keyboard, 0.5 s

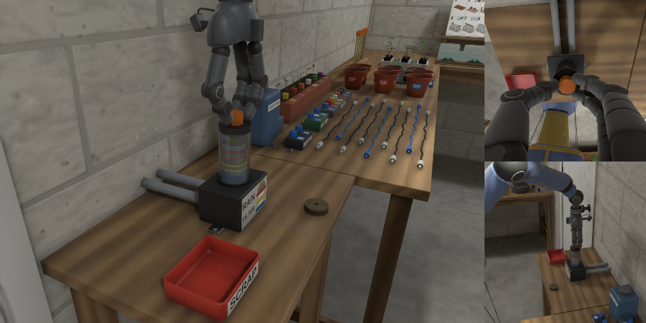R -12 188 609, -1 100 1, 57 0 82, 21, tips 0 -21 175, 15 22 178, -15 22 177. Camera 398, 1 42 91, 100 -2 0

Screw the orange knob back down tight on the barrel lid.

> a2 w2 k1 e55 x15
